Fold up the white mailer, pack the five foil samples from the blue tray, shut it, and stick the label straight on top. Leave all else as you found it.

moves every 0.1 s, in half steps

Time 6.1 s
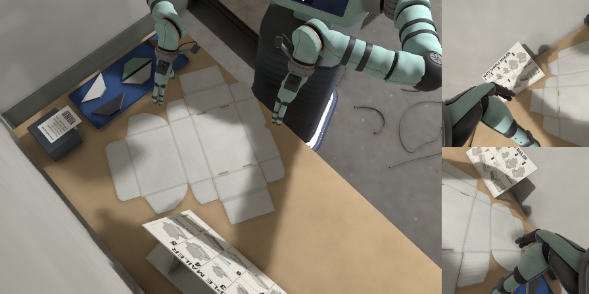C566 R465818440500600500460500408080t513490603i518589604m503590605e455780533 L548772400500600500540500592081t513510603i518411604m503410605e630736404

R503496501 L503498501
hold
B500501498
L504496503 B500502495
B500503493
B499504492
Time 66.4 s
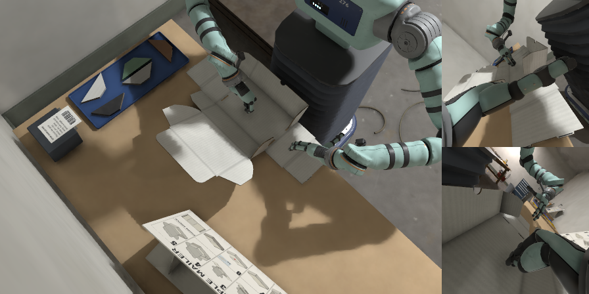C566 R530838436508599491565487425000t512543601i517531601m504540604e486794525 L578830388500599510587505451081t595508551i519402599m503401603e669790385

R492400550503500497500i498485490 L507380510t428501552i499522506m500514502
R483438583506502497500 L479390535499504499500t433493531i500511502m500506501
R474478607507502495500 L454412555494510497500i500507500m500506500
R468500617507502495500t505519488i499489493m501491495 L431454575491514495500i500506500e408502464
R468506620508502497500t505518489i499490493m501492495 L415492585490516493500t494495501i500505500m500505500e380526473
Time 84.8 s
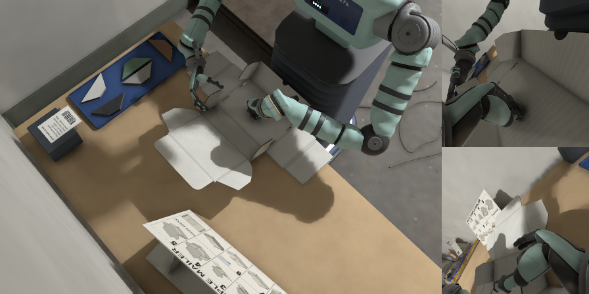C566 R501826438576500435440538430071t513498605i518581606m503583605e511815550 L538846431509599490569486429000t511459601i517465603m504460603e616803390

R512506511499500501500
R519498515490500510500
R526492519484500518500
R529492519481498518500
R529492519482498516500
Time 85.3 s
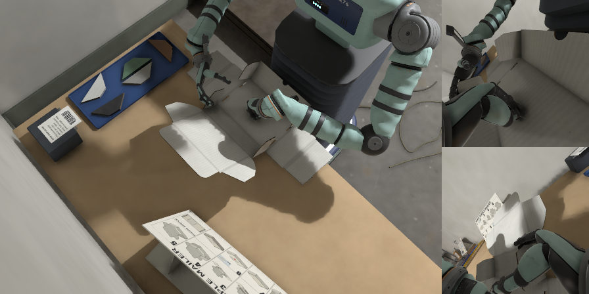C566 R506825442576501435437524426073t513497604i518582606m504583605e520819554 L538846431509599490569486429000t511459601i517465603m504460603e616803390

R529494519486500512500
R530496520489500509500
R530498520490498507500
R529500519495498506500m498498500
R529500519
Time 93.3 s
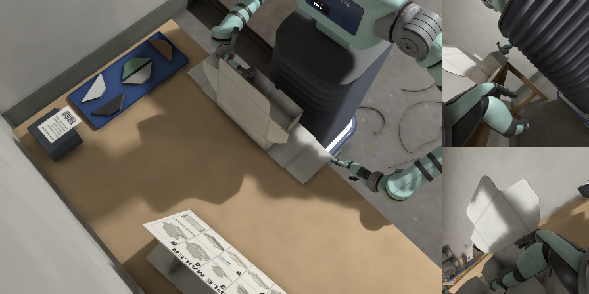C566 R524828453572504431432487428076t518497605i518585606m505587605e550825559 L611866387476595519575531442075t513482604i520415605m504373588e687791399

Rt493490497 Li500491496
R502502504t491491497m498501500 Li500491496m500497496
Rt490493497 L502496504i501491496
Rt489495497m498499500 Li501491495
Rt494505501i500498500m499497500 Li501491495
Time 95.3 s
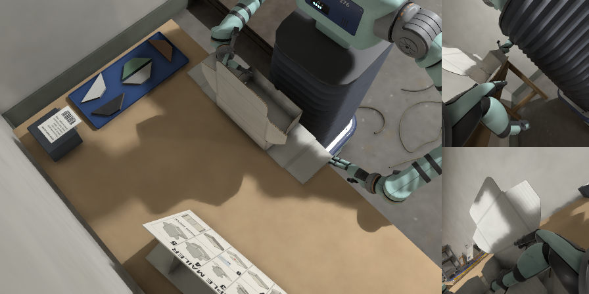C566 R524828453572504431432486428075t518497605i518583606m504586605e550825559 L611866387476595518576530442081t513482604i522381583m504372588e685791398

Li500498497
Lt501499500
hold
hold
R500502503499500501500
R500500503497500503500
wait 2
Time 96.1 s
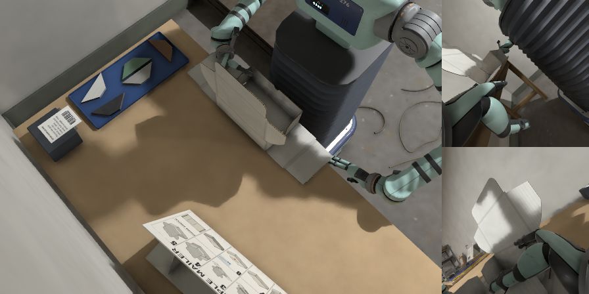C566 R524828453572504431432484429077t517496605i518583606m504586605e551825559 L611866387476595518576530442081t514481604i522381584m504372587e685791398

hold
R501500501496500502500
R500500500
hold
hold
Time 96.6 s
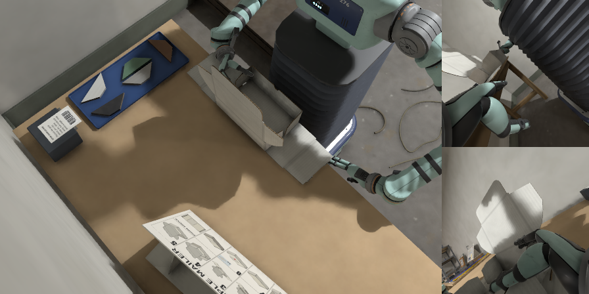C566 R524828453572504430432482429077t517495605i518584606m504586605e551825558 L611866387476595518576530442081t514481604i522381583m504372587e685791398

hold
L499472499500502500500
L496446496500504500500
L483422492500508500500
L468406490500510500500
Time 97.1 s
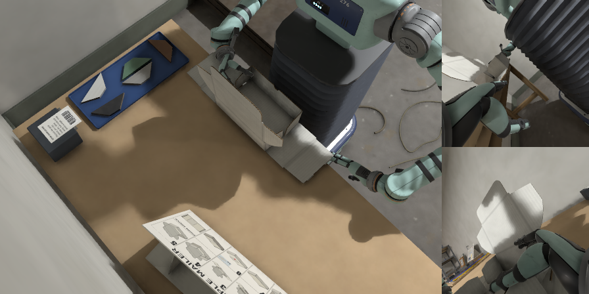C566 R524828453572504430432482429077t517495605i518584606m504586605e551825558 L609856385477595519574530439081t514481604i522381583m504372587e687785395

L450404492501512501500m500494491
L442416495503512500500m499494491
L459448497m499494491
L486480501500502500500m499494491
Lm499494490
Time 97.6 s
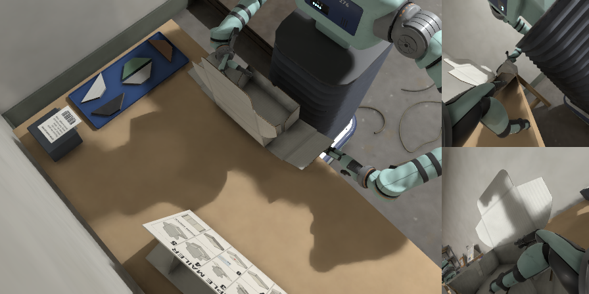C566 R524828453572504430432482429077t517495605i518584606m504587605e551825558 L599840384479596521569529434081t514481604i522381583m503369583e682779388

hold
Lm500495490
L499496501m500495490
L496492504501500501500t496510500i498513511m500518516
L475474518507504507500t498512500i496542522m500577521
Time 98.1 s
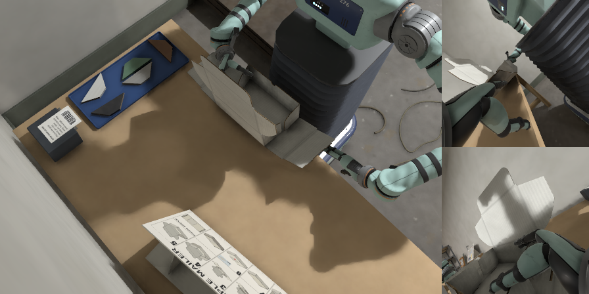C566 R524828453572504430432482429077t517495605i518584606m504587605e551825558 L599839384478595521569530434081t514484605i522383586m503367581e682779388

L453454533509506511500t496509499i496542519m500580517e481504488
L438444538506504508500t500504499i497532509m501559498e475494480
L428440537t501503500i499514501m501524492e465498476
L425444540t501502499m500509498e459502476
L427448544t501501498i500502500m500495503
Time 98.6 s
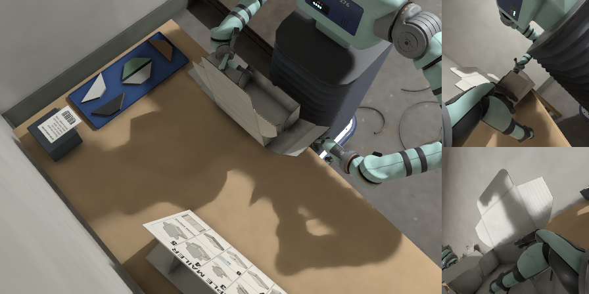C566 R524828453572504430432482429077t517495605i518584606m504587605e551825558 L582826393475593526565536434041t512494605i518428605m504452597e674779383

L436454542500504500500m499481508
L446460537500506500500m500479507
L448470544m500481504
L447482554m500486501
L457492550m500490500
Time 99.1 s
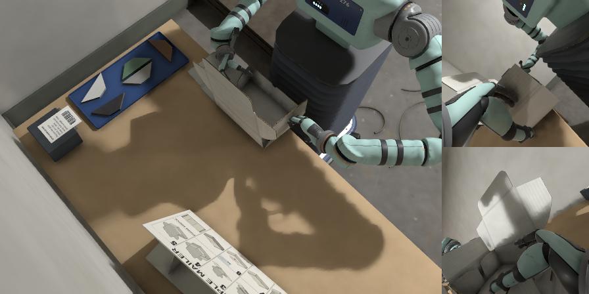C566 R524828453572504430432482429077t517495605i518584606m504587605e551825558 L566818405476593527563536432052t513493604i518429605m504428605e661781378

L467500538
L472508534
L473516532
L476524529m500498501
L478530526i500499500
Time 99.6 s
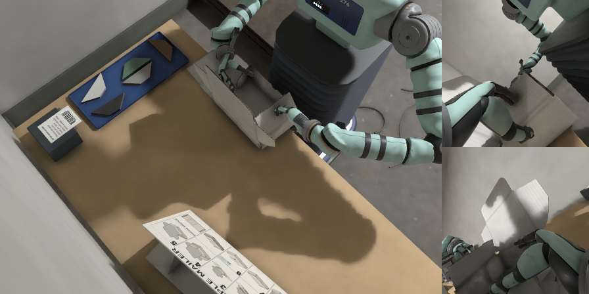C566 R524828453572504430432482429078t517494605i518584606m504586605e551825558 L558821414475593527563537432054t513493604i518429605m504425605e653787378

L482534519
L486538512m499499501
L489540498
L491540483497500497500m499500500
L494526486m499503500
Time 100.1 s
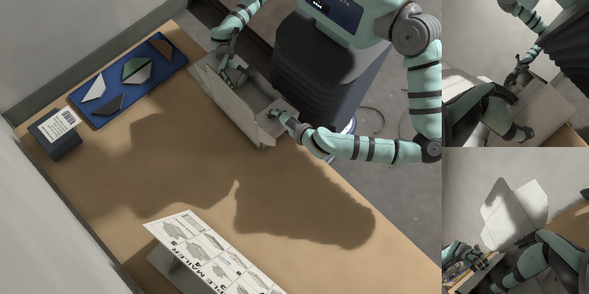C566 R524828453572504430432482429078t517494605i518584606m504586605e551825558 L554831415476593527563536431056t513493604i518426605m503423606e649793381

L498510493m500504500
Lm500504500
Li500503501m500504500
Lm500504500
Li500503501m500504500
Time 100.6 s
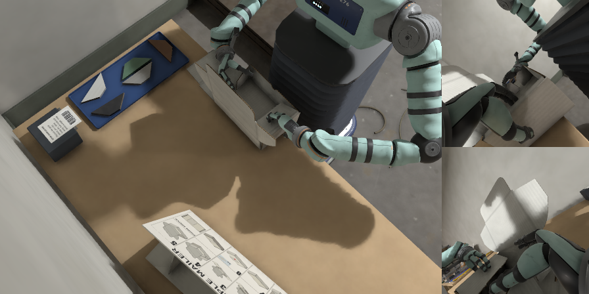C566 R524828453572504430432482429078t517494605i518584606m504586605e551825558 L553833415476593527563536431054t513493604i518427606m503427606e649794381

hold
Lm500503500
Lt500499501i499499500
R500502503 L494504500494504495500t500495500i500498499m500501499
R499502507503502497500 L482512502485508486500i500498499m500500499
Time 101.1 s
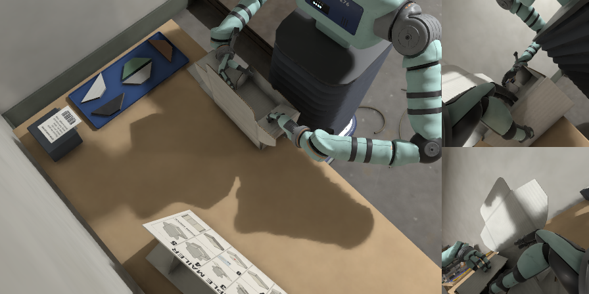C566 R524828453572504430432482429077t517495605i518584606m504586605e551825558 L553833415478594525563534430052t513492605i518427606m503428605e647794380

R497504509505504494500 L482518502478508482500i500498500
R497504509507504493500 L493518499475504480500t500496500i500499500
R499506510505504491500 L503518497474500478500t500496500m500500501
R499506510505504491500 L506520497474500478500t500496500
R499506507505502494500 L504520496477500481500t500497500
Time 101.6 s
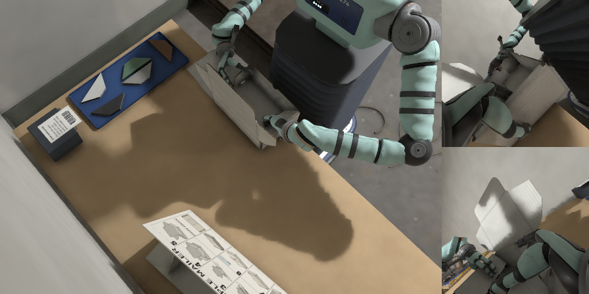C566 R523828455569504428429489431078t516495605i518584606m507587605e552824561 L552839414496600504564506423049t513486604i518424605m503425605e636788376

L504518496481498482500t499497500m500501500
R500506500501500496500 L505512494487498488500t499497500i500501500m500501500
L508508491496500496500m500501500
L508504491501500501500t500497500m500501500
R503506500 L508502491504500504500m500501501
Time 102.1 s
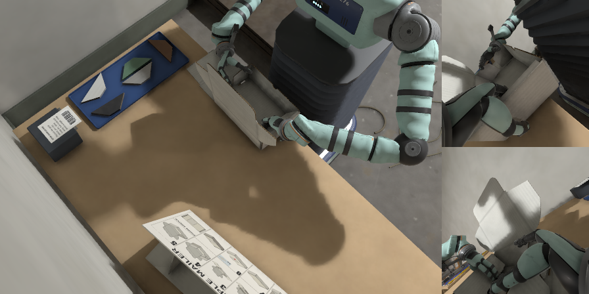C566 R523828456569504428428490431078t516495605i518584606m508587605e552823562 L553841413503600496565495424049t512482604i518420604m503420605e634787376

L507500493506500505500t500498500i500504501m500501501
L505498494507500504500t500498500i500504501m500501501
L504496496507500504500t500498500i500504501m500501500
L503494497506500505500i500504501m500501500
L503492497506500505500t500498500i500504501m500501500
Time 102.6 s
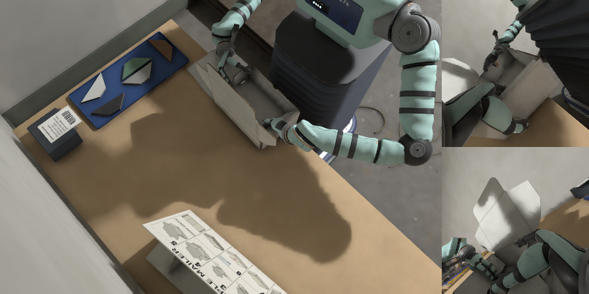C566 R523828456569504428428490431078t516495605i518584606m508587605e552823562 L553841412498600503565503424049t513479604i518418605m503417605e637788376

L503492497507500507500i500503501m500501500
hold
Lt500499500
Lt500499500i500502500
hold
Lt500499500
Lt500499500
Lt500499500
Lt500499500
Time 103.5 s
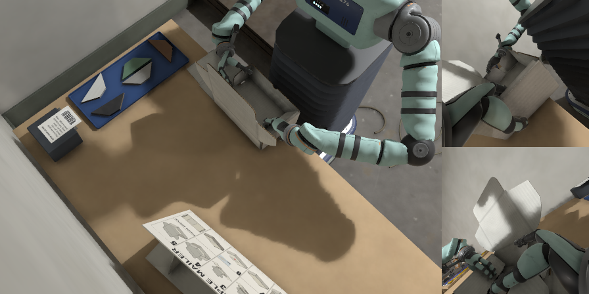C566 R523828455569504428428490431078t516495605i518584606m508587605e552823562 L553840412495600506564508424046t513476604i518418605m503417605e639788377

hold
Lt499499500
Lt500502500i500504501
Lt501490496i499513501m500506500
Lt503476490i499523501m500511500
Lt504465481i499532497m500516499
Lt503474485
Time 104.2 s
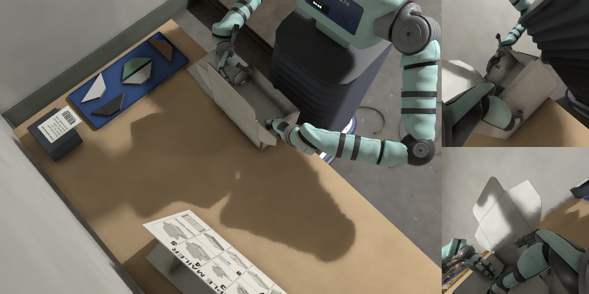C566 R523828455569504428428490431078t516495605i518584606m508587605e552823562 L553840411495600506564508424022t514463600i518429606m503428605e639788377

Lt503475486i499527495m500510499
Lt504475486i499527494m500510499
Lt504475485i500528493m500511498
L497500503496500496500t504474484
L496506504488500489500
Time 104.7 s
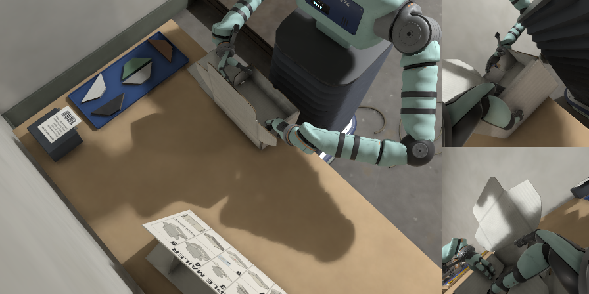C566 R523828455569504428428490431078t516495605i518584606m508587605e552823562 L553840411496600505564506424020t514462601i518431606m503430605e638788376

L499506504488500489500
L500504503499500499500t504472482i499525494
R499506501 L500502500504500504500
hold
hold
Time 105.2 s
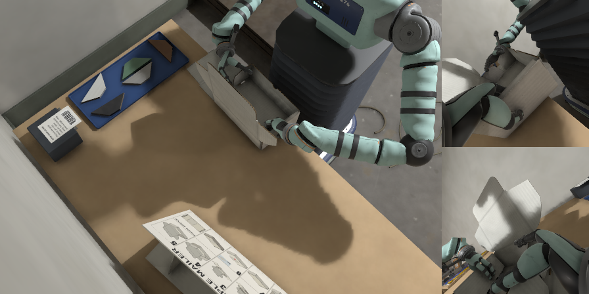C566 R523828455569504428428490431078t516495605i518584606m508587605e552823562 L553840411498600503565503424019t514462601i518431605m503430605e637787376

hold
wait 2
L499506504491500492500t503478487i499521496m501506499
L497510506485500486500t501485493i499515498m501503500
L496510504490502490500t501491496i499510499m501500500
Lt500493497i499508499m500499500
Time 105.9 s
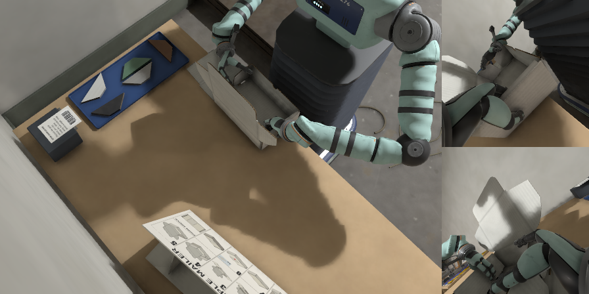C566 R523828456569504428428490431078t516495605i518584606m508587605e552823562 L553840412503600496564495424021t514464602i518431605m504430605e634786375

Lt500494498i500507500
hold
Lt501488495i500510499m500502500
Lt501486494i500512499m500503500
Lt501484494i500513499m500504500
